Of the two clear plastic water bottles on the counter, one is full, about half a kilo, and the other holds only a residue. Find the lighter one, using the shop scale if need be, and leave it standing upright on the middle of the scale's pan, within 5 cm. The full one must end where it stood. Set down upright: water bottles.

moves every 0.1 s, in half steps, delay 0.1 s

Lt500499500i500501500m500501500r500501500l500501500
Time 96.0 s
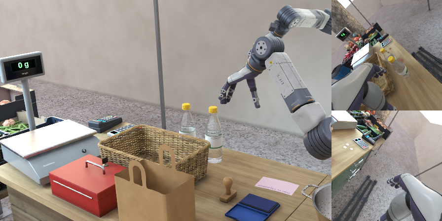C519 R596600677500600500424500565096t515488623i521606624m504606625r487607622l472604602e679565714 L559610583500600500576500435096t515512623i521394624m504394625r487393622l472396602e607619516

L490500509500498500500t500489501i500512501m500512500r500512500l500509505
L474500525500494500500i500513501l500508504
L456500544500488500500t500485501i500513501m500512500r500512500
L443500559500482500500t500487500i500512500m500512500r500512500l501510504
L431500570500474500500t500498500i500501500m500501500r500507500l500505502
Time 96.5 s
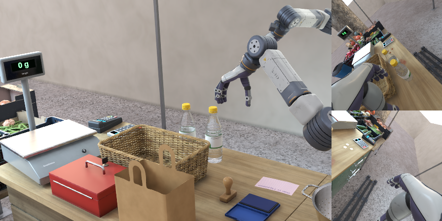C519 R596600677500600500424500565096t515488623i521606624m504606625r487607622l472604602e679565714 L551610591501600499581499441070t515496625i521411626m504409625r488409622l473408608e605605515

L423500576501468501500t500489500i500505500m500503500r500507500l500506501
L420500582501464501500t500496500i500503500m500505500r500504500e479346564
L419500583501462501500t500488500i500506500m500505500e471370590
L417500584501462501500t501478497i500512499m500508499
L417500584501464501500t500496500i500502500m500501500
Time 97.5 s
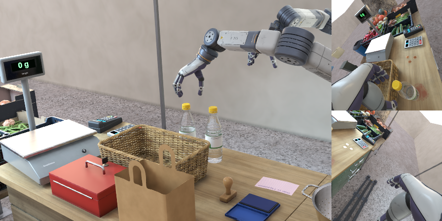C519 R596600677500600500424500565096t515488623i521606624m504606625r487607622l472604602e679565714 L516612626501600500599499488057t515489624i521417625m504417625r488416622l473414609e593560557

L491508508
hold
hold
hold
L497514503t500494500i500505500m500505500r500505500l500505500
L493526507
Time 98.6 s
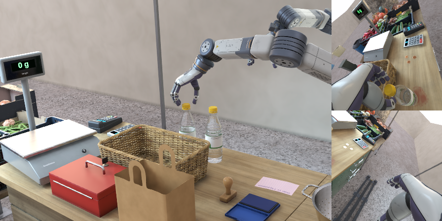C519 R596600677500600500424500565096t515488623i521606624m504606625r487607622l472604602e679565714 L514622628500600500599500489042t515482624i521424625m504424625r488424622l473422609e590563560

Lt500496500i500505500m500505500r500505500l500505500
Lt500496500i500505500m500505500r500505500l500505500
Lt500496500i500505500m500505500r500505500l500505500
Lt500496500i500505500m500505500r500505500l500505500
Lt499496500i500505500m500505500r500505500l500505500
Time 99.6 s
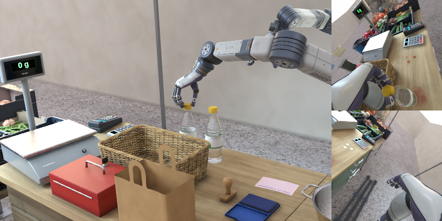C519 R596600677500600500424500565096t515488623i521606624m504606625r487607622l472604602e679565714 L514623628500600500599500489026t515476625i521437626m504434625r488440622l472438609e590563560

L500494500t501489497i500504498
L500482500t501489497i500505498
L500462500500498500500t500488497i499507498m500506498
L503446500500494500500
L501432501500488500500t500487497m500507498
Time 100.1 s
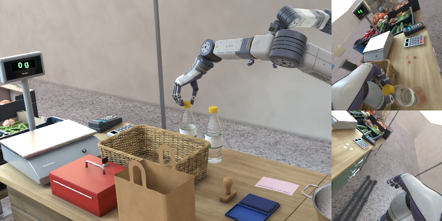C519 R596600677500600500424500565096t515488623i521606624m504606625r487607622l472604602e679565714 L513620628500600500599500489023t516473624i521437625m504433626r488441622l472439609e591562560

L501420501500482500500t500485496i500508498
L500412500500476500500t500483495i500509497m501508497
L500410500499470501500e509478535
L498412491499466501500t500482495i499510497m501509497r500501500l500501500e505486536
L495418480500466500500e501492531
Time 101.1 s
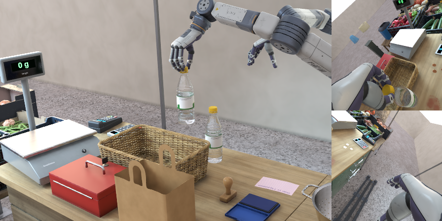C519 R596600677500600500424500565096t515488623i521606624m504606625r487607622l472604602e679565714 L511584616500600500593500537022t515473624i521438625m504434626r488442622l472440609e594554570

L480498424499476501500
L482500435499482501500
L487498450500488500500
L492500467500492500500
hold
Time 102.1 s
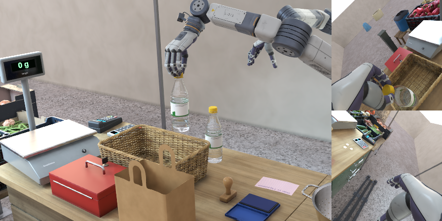C519 R596600677500600500424500565096t515488623i521606624m504606625r487607622l472604602e679565714 L506584597500600500583500556022t515473624i521438625m504434626r488442622l472440609e594555565

Li500509497m501510496 B505500501
B511500503
B518500505
B524500507
B530500509
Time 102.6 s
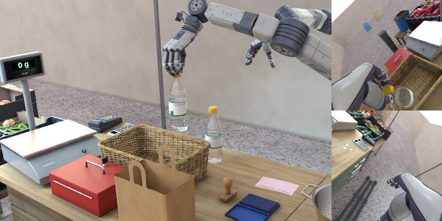C519 R592600679500600500423500564096t515488623i521606624m504606625r487607622l472604602e672565718 L502583598499600500582501557022t515473624i522438625m504434626r488442622l472440609e589555568

B536500510
B541499511
B546499512
B551499514
B555497516
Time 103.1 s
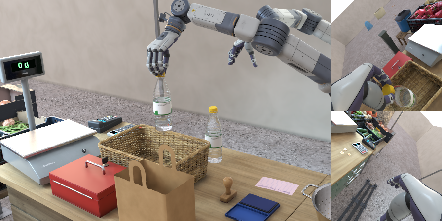C519 R573600688500600500420500561096t515488623i521606624m504606625r487607622l472604602e650565731 L486583603499600500580501560022t515473624i522438625m504434626r488442622l472440609e574555577

B559497517
B563496517
B566494518
B569494519
B570493519
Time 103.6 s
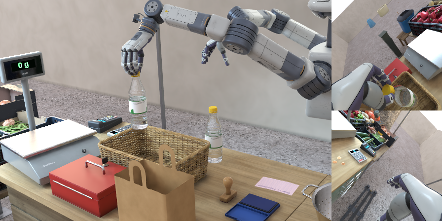C519 R546600700500600500417500556096t515488623i521606624m504606625r487607622l472604602e624565746 L465583610499600500576500565022t515473624i522438625m504434626r488442622l472440609e556555589

B572491520
B573490521
B572490520
B573488520
B571486520
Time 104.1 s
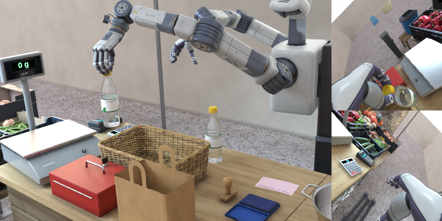C519 R508600718500600500413500549096t515488623i521606624m504606625r487607622l472604602e579565772 L435583622500600500571500571022t515473624i522438625m504434626r488442622l472440609e525555609

B570486520
Lt501482495m500511495 B568486519
B565485518
B561485517
B558485517
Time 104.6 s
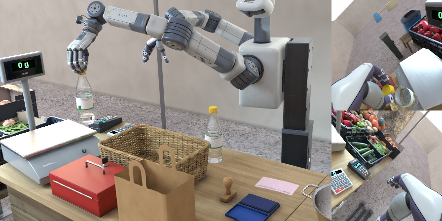C519 R479600732500600500410500543096t515488623i521606624m504606625r487607622l472604602e550565789 L412584631500600500566500575021t516473624i522438625m504434625r488442622l472440609e506555623

B554485516
B550486514
B545487513
B540487512
B535488510
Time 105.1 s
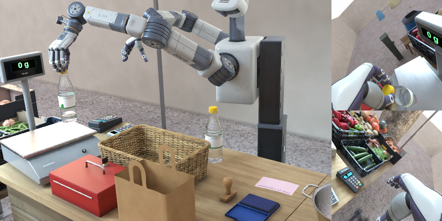C519 R455600743500600500407500538096t515488623i521606624m504606625r487607622l472604602e522565804 L393584639500600500561500579021t516473624i522439625m504435625r488442622l472440609e488555636

B531490509
B525492507
B518494505
B512496504
B506498502
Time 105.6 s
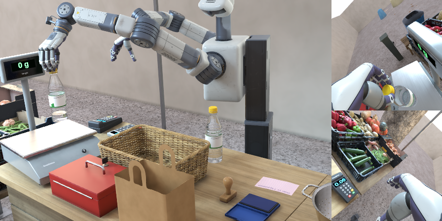C519 R441600750500600500406500535096t515488623i521606624m504606625r487607622l472604602e506565813 L383584643500600500559500581021t516473624i522439625m504435625r488442622l472440609e477555644

hold
L504498499
hold
hold
hold
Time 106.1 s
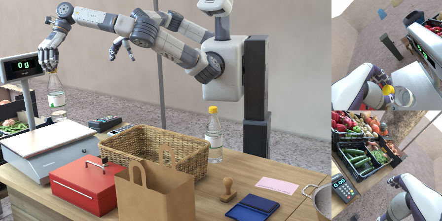C519 R441600750500600500406500534096t515488623i521606624m504606625r487607622l472604602e505565813 L383584643500600500559500581021t516473624i522439625m504435625r488442622l472440609e477555644

hold
hold
hold
L492500488500504500500
L482504476500508500500
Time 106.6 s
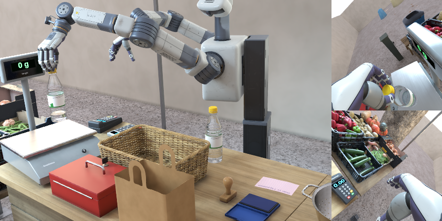C519 R440600750500600500406500535096t515488623i521606624m504606625r487607622l472604602e505565813 L383584643500600500559500581021t516473624i522439625m504435625r488442622l472440609e477555644

L472516466500514500500
L470528460500520500500t500482495i499507498
L475540466500522500500
L484544476500520500500
L491540490500514500500
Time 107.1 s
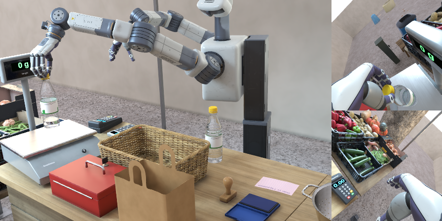C519 R440600750500600500406500535096t515488623i521606624m504606625r487607622l472604602e505565813 L377589635500600500569500572021t516473624i521438625m504435625r488442622l472440609e475560641

L496532496500510500500
L500522500
L500514500
hold
hold
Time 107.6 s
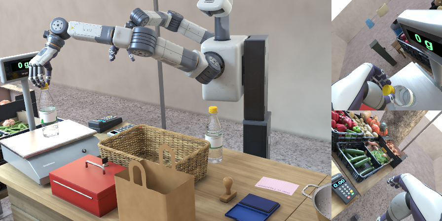C519 R440600750500600500406500535096t515488623i521606624m504606625r487607622l472604602e505565813 L376597634500600500574500567021t516473624i521438625m504435625r488442622l472440609e475563637

hold
L501500501
L501504501
L500508500t499482496
L500500500
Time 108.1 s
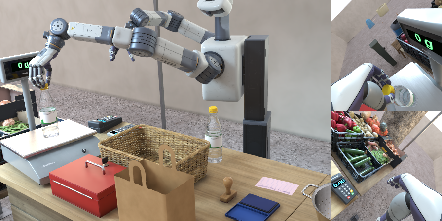C519 R440600750500600500406500535096t515488623i521606624m504606625r487607622l472604602e505565813 L376597634500600500574500567021t516473624i521438625m504435625r488442622l472440609e476563637

hold
L500500500
hold
hold
hold
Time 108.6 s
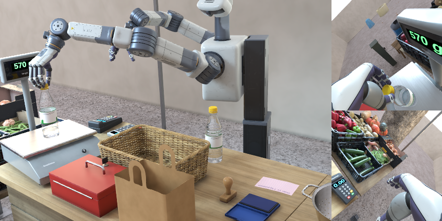C519 R440600750500600500406500534096t515488623i521606624m504606625r487607622l472604602e505565813 L376597634500600500574500567022t516474625i521439625m504435625r488442622l472440609e475563637

Lt499482495
Lt499491498i500503499m500505498
Lt500501500i500499500m500499500
Lt500502500i500497500m500498500r500497500l500497500
Lt500504500i500496500m500496500r500495500l500495500
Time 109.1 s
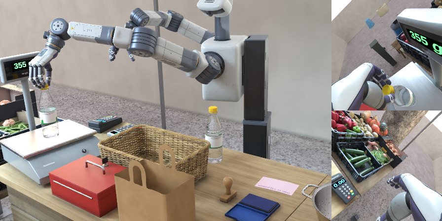C519 R440600750500600500406500534096t515488623i521606624m504606625r487607622l472604602e505565813 L376597634500600500574500567024t515475625i521437625m504433625r488442622l472440609e476563637

Lt500510499i500487500m500490500r500487500l500487501
Lt500515499i500482500m500483500r500481500l500480500
Lt500511499r500485500l501484500
Lt500506500m500494500r500489500l501489499
Lt500501500r500494500l500494499
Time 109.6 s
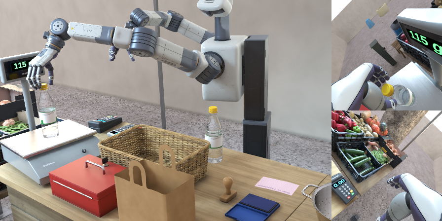C519 R440600750500600500406500534096t515488623i521606624m504606625r487607622l472604602e505565813 L376597634500600500574500567056t515489624i521419625m504416625r488422622l472419610e476563637

hold
L500488500l500498500
L500472500r500499500
L505450503
L512434508
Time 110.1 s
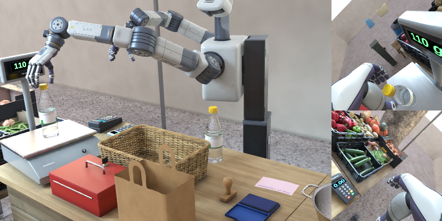C519 R440600750500600500406500535096t515488623i521606624m504606625r487607622l472604602e505565813 L376594634500600500574500567056t515489624i521418625m504417625r488418622l472415609e475562639

L536438522
L564458539
L582478547
L587488546
L577494544
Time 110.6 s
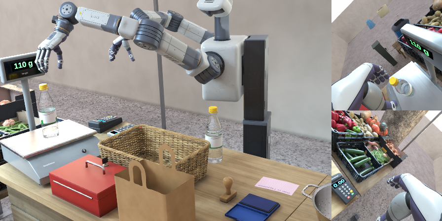C519 R440600750500600500406500534096t515488623i521606624m504606625r487607622l472604602e505565813 L389582642500600500574500567056t515489624i521418625m504417625r488417622l473415609e486555632

L560498537
L538500525
L518500511
hold
hold
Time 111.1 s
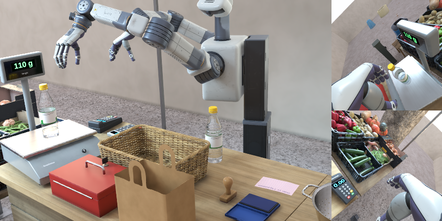C519 R440600750500600500406500535096t515488623i521606624m504606625r487607622l472604602e505565813 L400582649500600500574500567056t515489624i521418625m504418625r488417622l473415609e491555628

L500502500
hold
hold
hold
hold
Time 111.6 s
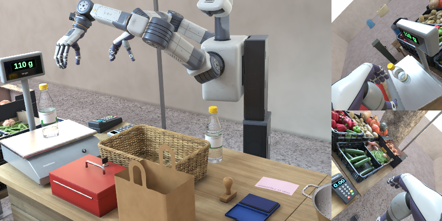C519 R440600750500600500406500535096t515488623i521606624m504606625r487607622l472604602e505565813 L401582649500600500574500567056t515489624i521418625m504418625r488417622l473415609e491555628

hold
hold
hold
hold
hold
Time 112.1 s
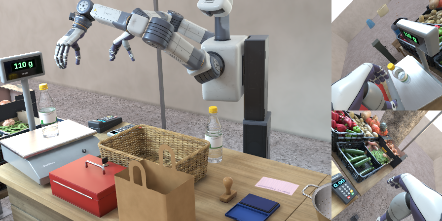C519 R440600750500600500406500534096t515488623i521606624m504606625r487607622l472604602e505565813 L400582649500600500574500567056t515489624i521418625m504417625r488417622l473415609e491555628

hold
hold
hold
hold
hold
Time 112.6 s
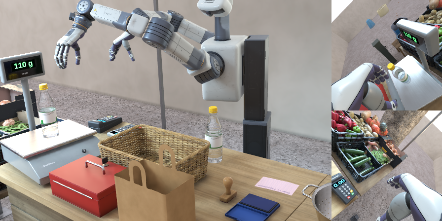C519 R440600750500600500406500534096t515488623i521606624m504606625r487607622l472604602e505565813 L400582649500600500574500567056t515489624i521418625m504418625r488417622l473415609e491555628

done
